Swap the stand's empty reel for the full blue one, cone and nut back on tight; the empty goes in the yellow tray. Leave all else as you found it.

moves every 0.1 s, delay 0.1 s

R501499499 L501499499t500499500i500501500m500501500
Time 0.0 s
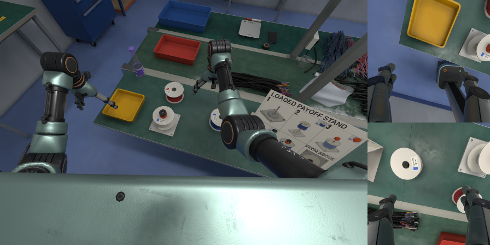C563 R531656373500600500400500502126t500425646i512574647m488574647e541603294 L404645344500600500600500498126t500575645i512426647m488426647e401612269

R505505493500501501500 L500501497500509500500t500491500i500509500m500509500
R511514484500502502500 L497503495500523500500t500488500i500512500m500512500
R516521475500503502500 L495505494500533500500t500489500i500511500m500511500
R518522471500503503500 L495506493501538500500t500492500i500511500m500511500
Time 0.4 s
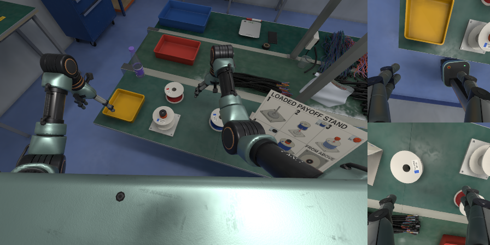C564 R534660369498600500400498504126t500425646i512574647m488574647e542606291 L403647343500600500597500476112t500565646i512436647m488436647e401612268

R518521469500503503500 L494507492501541500500t500494500i500511500m500511500
R519521467500503502500 L494507492500544500500t500494500i500511500m500511500
R517520465500503502500 L493507491500545501500t500494500i500511500m500511500
R517519463 L493508492500546500500t500493500i500511500m500511500
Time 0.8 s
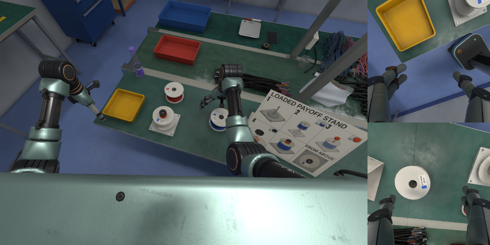C563 R541669356495600500401495509126t500425646i512574647m488574647e546617278 L400650341500600500565500424090t500557646i512449647m488449647e397612264

R515516461500502501500 L493508491500548500500t500492500i500511500m500511500
R514513460501502501500 L493507491500550500500t500492500i500510500m500510500
R512510460501501502500 L494507490500551500500t500491500i500505500m500505500
R512508460501500501500 L494507490500551500500t500491500i500504500m500504500
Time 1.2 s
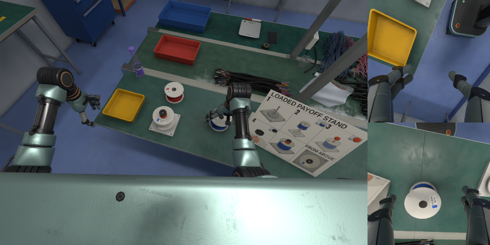C563 R547676339493600502401493511126t500425646i512574647m488574647e550625261 L397654337500600500498500400069t500548646i512462647m488462647e394611260

R511507459501500500500 L493508490500552500500t500491500i500502500m500502500
R510506458501500500500 L493507491500552500500t500499499i500505499m500505499
R510504457501500500500 L493507490500552500500t500490498i500511498m500511498
R510502457501500500500 L494506490500553500500t500496499i500502499m500503499
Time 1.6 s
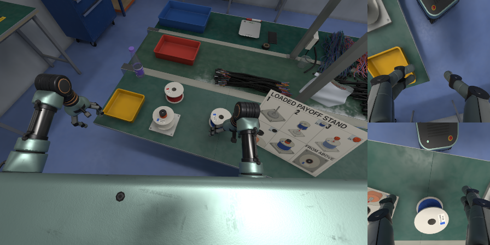C563 R551679322492600503401492511126t500425646i512574647m488574647e553628243 L394658334500600500428500430057t500540646i512466646m488466646e390610256

R509501457501499499500 L494506490500552500500t500498500i500496500m500496500
R509501457 L494506490500551500500t500502501i500494501m500494501
R510499458500499498500 L494505490500550500500
R510498458499498498500 L495505491500549500500
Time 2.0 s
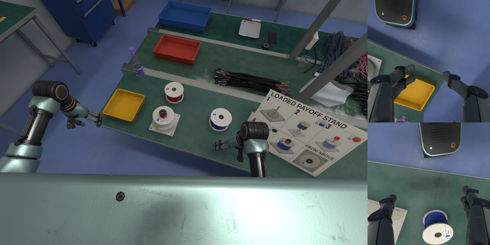C563 R555679304494600505401493510126t500425646i512574647m488574647e557627224 L390661330500600500400500501054t500536645i512465646m488465646e387608251

R509497459498498498500 L495504491500546500500
R509497460498498498500 L496504491500544500500
R509495461499497498500 L496504492501543500500
R508494462499497498500 L496504492501542500500
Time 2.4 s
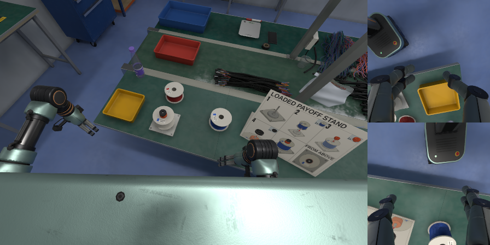C563 R559678286497600503400497507126t500425646i512574647m488574647e561622207 L388663327500600500423500564055t500537646i512464647m488465647e384606248

R507493464498497498500 L497503492500540500500
R506492468498497498500 L497503493500537500500
R505494478 L498501495500526500500
R502498490499499499500
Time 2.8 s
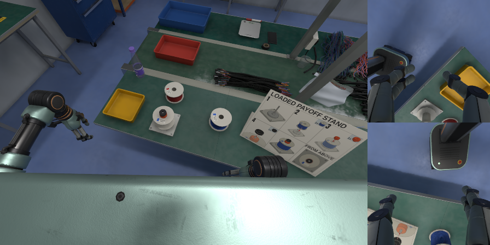C563 R562675272500600501400500502126t500425646i512574647m488574647e565614194 L386665324500600500470500595055t500537646i512464647m488465647e381603245

R501500498 L501499499500502500500
hold
hold
hold
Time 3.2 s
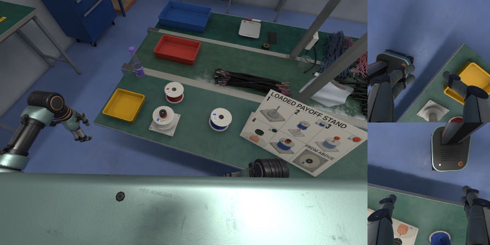C563 R562675271500600500400500502126t500425646i512574647m488574647e565613191 L386665324500600500475500597055t500537646i512464647m488465647e381603244

hold
R501499498 L501498499
L501498499
hold
R501500499 L501499499
hold
B500500499
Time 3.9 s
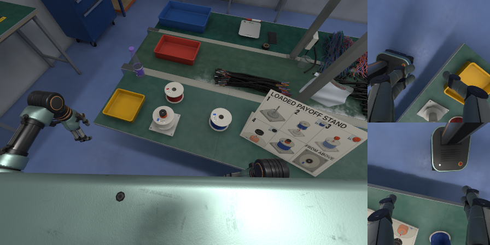C563 R562675270500600500400500502126t500425646i512574647m488574647e566613191 L386665323500600500475500597055t500537646i512464647m488465647e381603244

B499498492
B498496479
B497493464
B497491452
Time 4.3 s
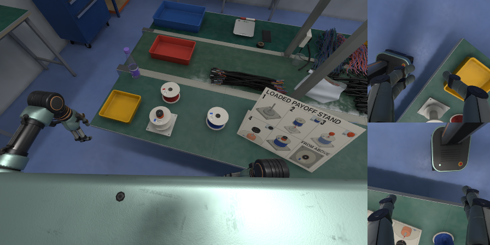C563 R562675270500600500400500502126t500425646i512574647m488574647e566613192 L387665323500600500475500597055t500537646i512464647m488465647e381603243

B496489441
B494488435
B493486428
B494486426
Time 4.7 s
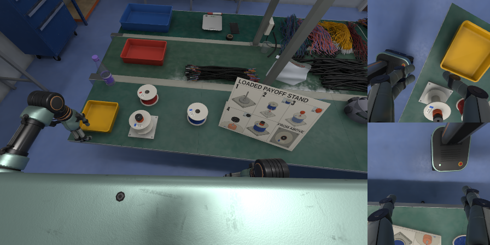C563 R562675270500600500400500502126t500425646i512574647m488574647e566613193 L387665323500600500475500597055t500537646i512464647m488465647e379603241

B494486427
B494487432
B495489439
B496491448
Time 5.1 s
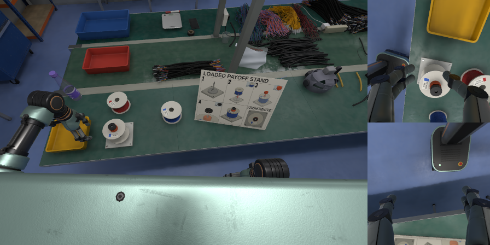C563 R562675270500600500400500502126t500425646i512574647m488574647e565613193 L386665323500600500475500597055t500537646i512464647m488465647e379603242

B497493459
B498495474
B499497487
hold
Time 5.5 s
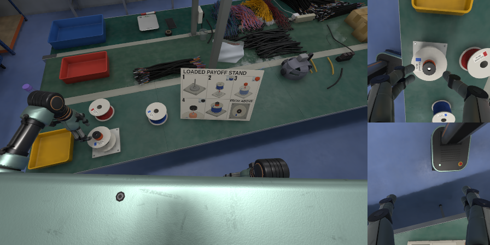C563 R562675270500600500400500502126t500425646i512574647m488574647e565613192 L386665323500600500475500597055t500537646i512464647m488465647e380603244

hold
L506505501500501500500t500497500i500502500m500502500 B500500500
L512511503500502500500t500495499i500503500m500503500
L510518502t500498500i500502500m500502500
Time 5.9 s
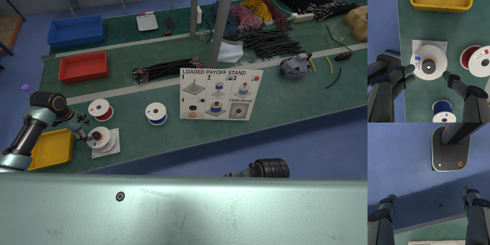C563 R562675270500600500400500502126t500425646i512574647m488574647e566613191 L388667324500600500476500597053t500536646i512465647m488465647e382604245

L504524501t500494499i500505499m500505499
L501524500t500501500i500501500m500501500
L500520499
L500513499
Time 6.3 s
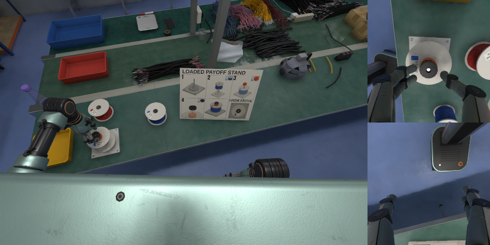C563 R562675270500600500400500502126t500425646i512574647m488574647e565613191 L390677324500600500476501597047t500532645i512468646m488468646e389610245

L501505499i500499500m500499500
hold
L501499499
hold
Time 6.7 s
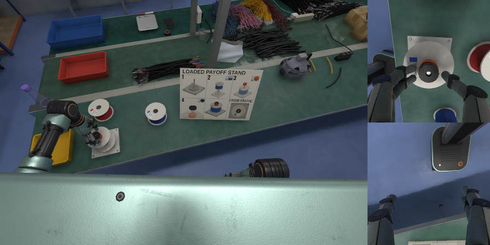C563 R562675270500600500400500502126t500425646i512574647m488574647e566613191 L390679324500600500476500597050t500534645i512467646m488467646e391612246

hold
Lt500496500i500505500m500505500
hold
Lt500495500i500505500m500505500
Lt500495500i500505500m500505500
Lt500496500i500505500m500505500
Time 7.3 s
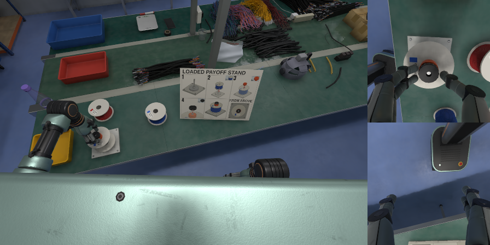C563 R562675270500600500400500502126t500425646i512574647m488574647e566613191 L390679324500600500476500597042t500530645i512471646m488472646e391612245

Lt500496500i500505500m500505500
Lt500501500i500505500m500505500
Lt500501500i500499500m500505500
Li500499500m500505500
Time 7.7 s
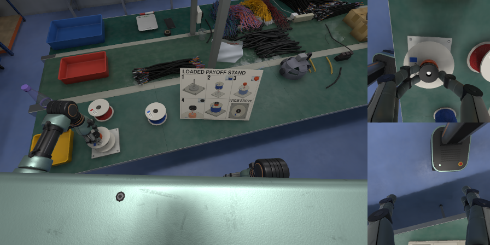C563 R562675270500600500400500502126t500425646i512574647m488574647e566613191 L390679324500600500476500597034t500528645i512475647m488478647e391612246

Lt500494499i500505499m500503499
Lt500484495i500513496m500510496
Lm500511496
L500499499500498500500t500484495i500514496m500512496
L498499498500494500500t500481493i500516495m500514495
L498499498500490500500t500480493i500517495m500515495
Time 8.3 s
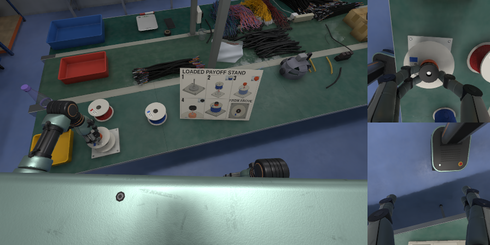C563 R562675270500600500400500502126t500425646i512574647m488574647e566613191 L390679324500600500474500597030t500526645i512477646m488480646e391612245

L498499498500487500500t500477491i500519494m500517494
L498499498500484501500t500474489i500521492m500519492
L498499498500482501500t500471487i500523491m500521491
L498499498500480500500
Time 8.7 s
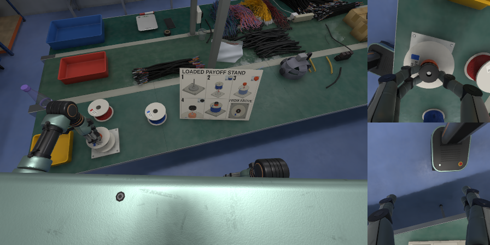C563 R562675270500600500400500502126t500425646i512574647m488574647e565613191 L389679324500600500456500590029t500525645i512477646m488481646e390612245

L498499498500479500500m500520492
L498499497500484500500
L498499497500492501500
hold
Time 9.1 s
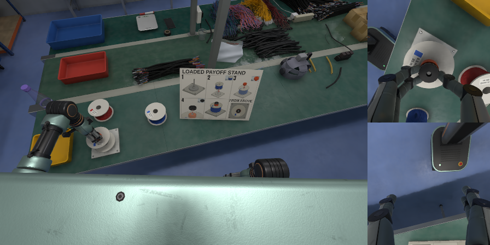C563 R562675270500600500400500502126t500425646i512574647m488574647e565613191 L389679324501600501436500576029t500525644i512477646m488481646e390612245

hold
L498499497500490500500
L498499496500482500500
L499499496499486500500
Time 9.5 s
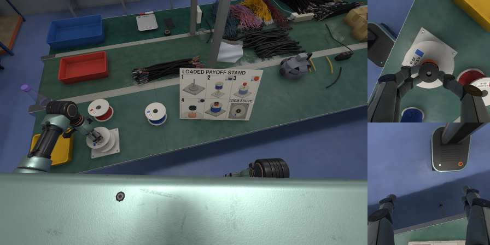C563 R562675270500600500400500502126t500425646i512574647m488574647e565613191 L389679324500600501428500570029t500525644i512477646m488481646e390612245

hold
L499499496
hold
L499499496500496501500
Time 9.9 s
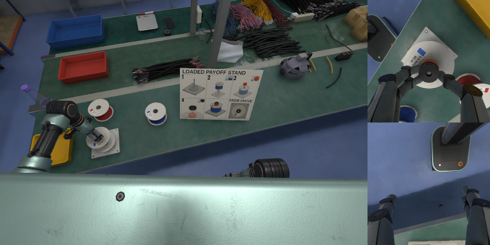C563 R562675270500600500400500502126t500425646i512574647m488574647e565613191 L389679324501600500423500563029t500525644i512477646m488481646e391612245

L499499496500478501500
L499499496499458500500
L499499496499448500500
L500499495499447500500
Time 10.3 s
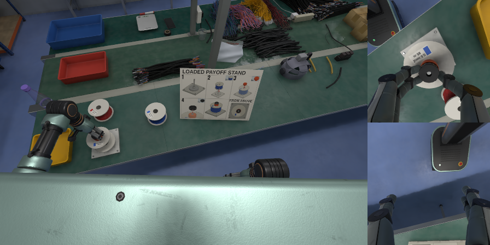C563 R562675270500600500400500502126t500425646i512574647m488574647e566613190 L389679325500600500404500527029t500525644i512477646m488481646e391612245

L501499495500446500500
L501499495499445500500
L502499495499446500500
L503499495499447500500
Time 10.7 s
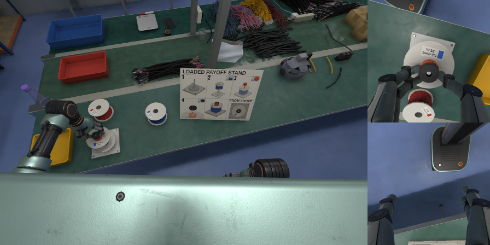C563 R562675270500600500400500502126t500425646i512574647m488574647e566613191 L389679325500600500413500450029t500525644i512477646m488481646e391611245

L503499495499446500500
L504499496499445500500
L504499497500446500500
L505499497500447499500
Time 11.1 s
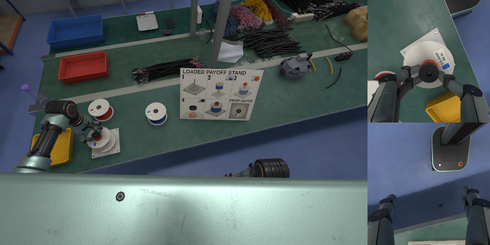C563 R562675270500600500400500502126t500425646i512574647m488574647e566613191 L388679324499600500476499403029t500525644i512477646m488481645e391612245

L505499498500447499500
L505499499500446499500
L505499499500447500500
L505499500500446500500
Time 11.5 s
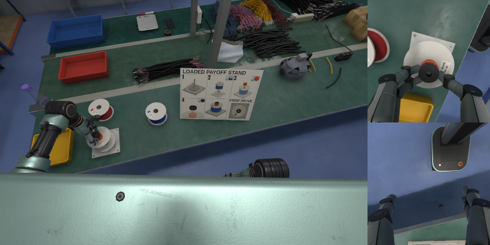C563 R562675271500600500400500502126t500425646i512574647m488574647e566613191 L388679324500600500552500415029t500525644i512477646m488481645e391611245

L505499501500447499500
L504499502500447499500t500472488i500524491m500519493
L503499502500446499500
L503499502500446500500
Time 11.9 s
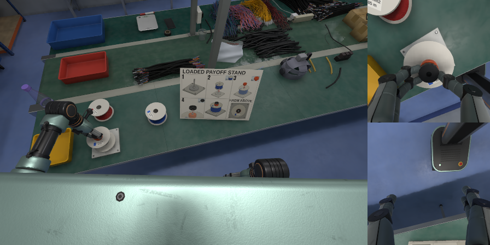C563 R562675271500600500400500502126t500425646i512574647m488574647e566613192 L389679324500600499597500478029t500525644i512477646m488481646e390611246

L502499503500446500500
L501499503501447500500
L501499503501447500500
L500499502500447500500
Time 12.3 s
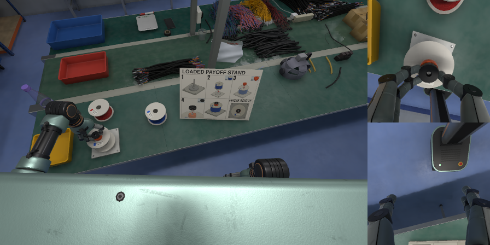C563 R562675271500600500400500502126t500425646i512574647m488574647e565613192 L389679324500600500584500554029t500525644i512477646m488481646e390611245

L499500502500447500500
L499500502500449500500
L498499501500468500500
L498500500500489500500
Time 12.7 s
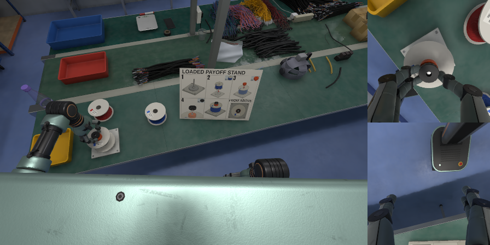C563 R562675270500600500400500502126t500425646i512574647m488574647e565613191 L389679324501600500526500596028t500525644i512477646m488481646e390612245

L498500500
L498500500501499501500
hold
hold
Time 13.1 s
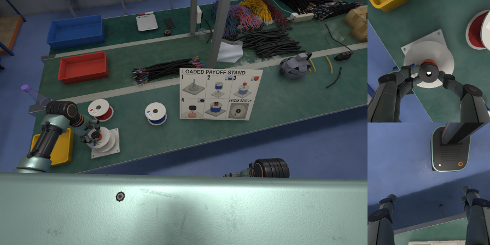C563 R562675270500600500400500502126t500425646i512574647m488574647e565613191 L389679324500600500522500598029t500525644i512477646m488481646e390612245

L498499500500501500500t500478492i500519493m500514495
L498498500500502500500t500492498i500507499m500505499
L498499500500506500500t500501500i500499500m500499500
L498499500500513500500t500502500i500498500m500498500
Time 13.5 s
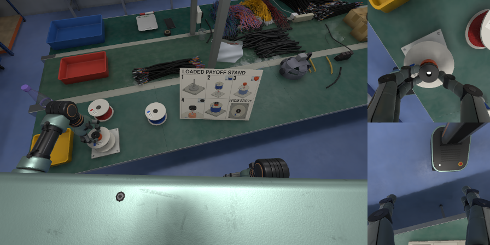C563 R562675270500600500400500502126t500425646i512574647m488574647e565613191 L389679324501600500524500597030t500526645i512476647m488480646e390612245

L498499500500530500500t500503500i500497500m500497500
L498499500501546500500t500503500i500496500m500496500
L499499500501555500500t500503500
L501499500500555500500t500501500
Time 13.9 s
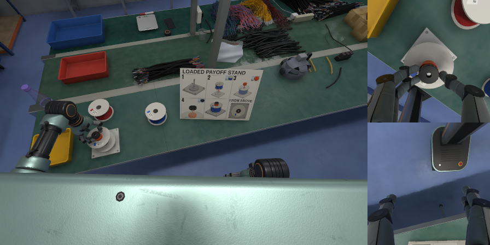C563 R562675270500600500400500502126t500425646i512574647m488574647e566613191 L389679324501600500569499572038t500530645i512473647m488476646e390611245

L501499500500555500500t500499500
L501499499500555500500t500499500i500499500m500496500
L501499499501556500500m500495500
L501499499501556500500
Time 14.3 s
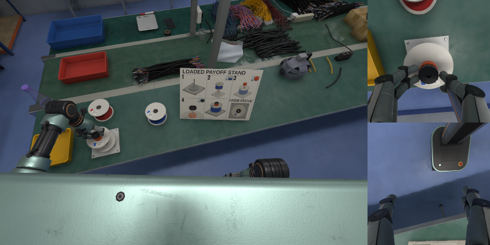C563 R562675270500600500400500502126t500425646i512574647m488574647e566613191 L389679324500600500600500498040t500530645i512471647m488473646e390611245

L500499499500556500500t500501500
L500499499500556500500
L501499500500555500500
L501499500500556500500t500501501
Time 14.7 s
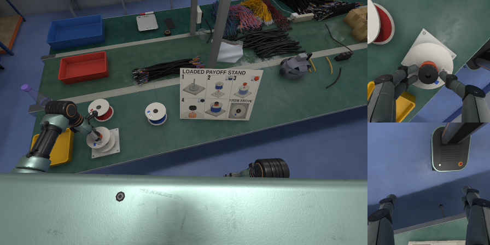C563 R562675270500600500400500502126t500425646i512574647m488574647e566613191 L389679324500600500566500425043t500530645i512471647m488470646e390611245

L501499500500556500500
L501499499500556500500
L501499499500555500500
L501499499500556500500
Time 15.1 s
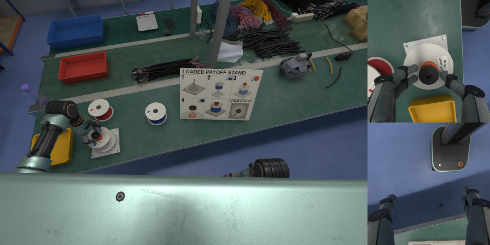C563 R562675270500600500400500502126t500425646i512574647m488574647e566613191 L389679324500600499489499401043t500531646i512471647m488470646e390612245

L501499499500556500500
L500499499500557500500
L500499499500556500500
L500499500500555500500
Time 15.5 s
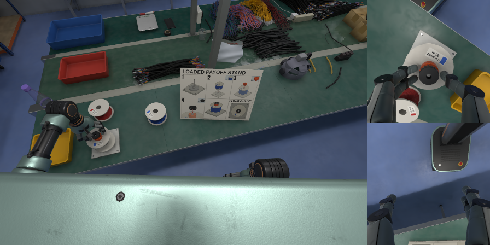C563 R562675270500600500400500502126t500425646i512574647m488574647e566613191 L389679324500600500419499442043t500531646i512471647m488470646e390612245

L501499500500556500500
L501499499500555500500
L501499499500556500500
L500499500500555500500
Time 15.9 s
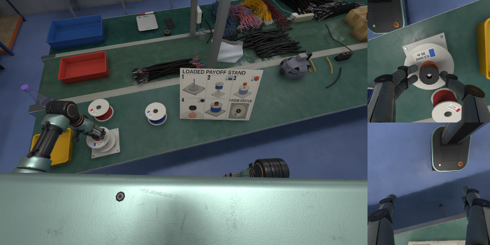C563 R562675270500600500400500502126t500425646i512574647m488574647e566613191 L389679324500600500402500521043t500531646i512471647m488470646e391612245

L501499500500556500500
L501499499500555500500
L501499499500555499500
L500499499500552499500
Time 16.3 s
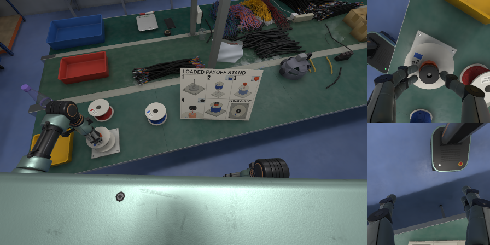C563 R562675270500600500400500502126t500425646i512574647m488574647e566613191 L389679324500600500450500586043t500531646i512471647m488470646e391612245

L500499500501533500500
hold
hold
L501499499500500500500
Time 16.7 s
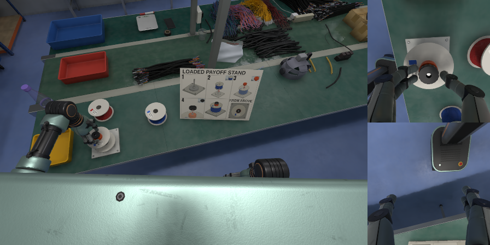C563 R562675270500600500400500502126t500425646i512574647m488574647e566613191 L389679324500600500487500599043t500531646i512471647m488470646e390611245

hold
Lt500495500i500504500m500504500
L501498499t500494500i500505500
L501498499500499500500t500494500i500505500m500504500
L501498498500498500500t500500499i500505500m500504500
L501499498500498500500t500500499i500505500m500504500
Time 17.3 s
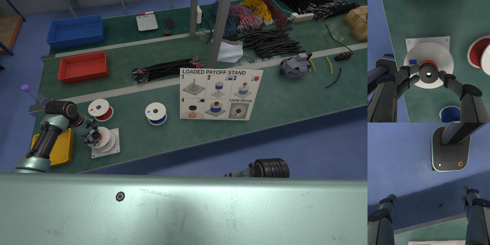C563 R562675270500600500400500502126t500425646i512574647m488574647e566613191 L389679324500600500486500599036t500527646i512475647m488474646e390611245

L501499499500497500500i500500499m500504500
L501499499500495500500t500499500i500499500m500504501
L500499499500489500500m500504500
L500499499500481501500t500499500m500505500
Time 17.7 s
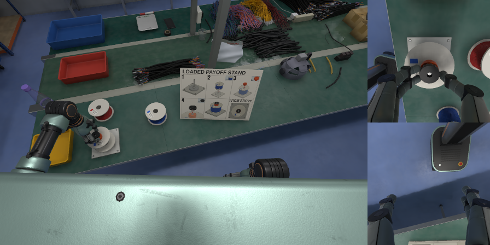C563 R562675270500600500400500502126t500425646i512574647m488574647e566613191 L389679324501600500479500598035t500529646i512476646m488478647e390611245

L500499499500466501500t500495499i500503499m500504499
L501499500500453500500t500487496i500509497m500509497
L500499500500447500500t500481494i500514496m500514495
L500499499500446500500t500480493i500513496m500515494
